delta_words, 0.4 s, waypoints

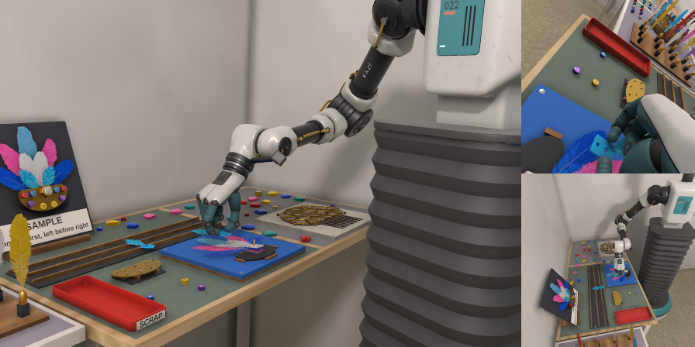R -73 333 1082, 2 100 -1, -67 0 -74, 9, tips 18 30 106, 18 63 108, 7 45 63, -10 43 55, -22 42 51. Base. Camera 391, 1 18 98, 100 -4 0

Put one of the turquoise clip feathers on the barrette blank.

R right 65 down 6 away 13 tipnear 1 ccw 7 tipright 1 close 9t499504498i501493497m500500499r500500500l500500500 B500500500
